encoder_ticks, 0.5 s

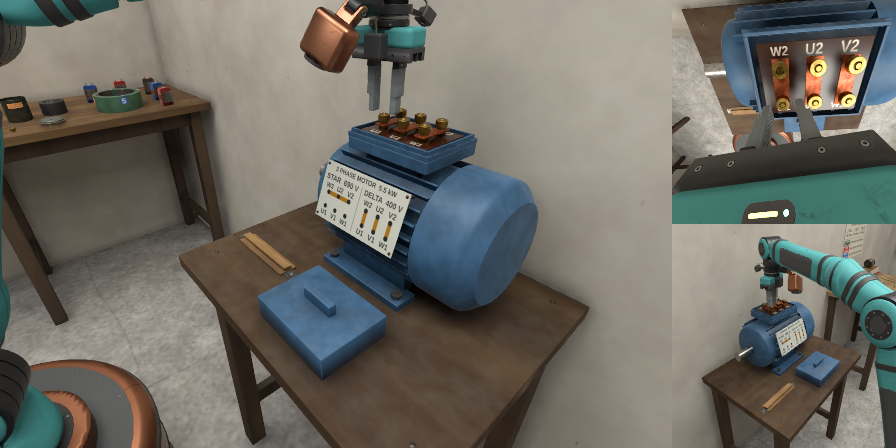R joints 7 16 71 0 93 153, 810 -87 326, -1 0 -100, 36 -93 0, 32. Base. Camera 415 -633 489, 41 75 -52, 88 -48 -1
2123,2228,2857,2045,3107,3784,32,0,0,2048

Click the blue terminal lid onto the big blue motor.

2154,2138,2991,1961,3078,3224,92,0,0,2048
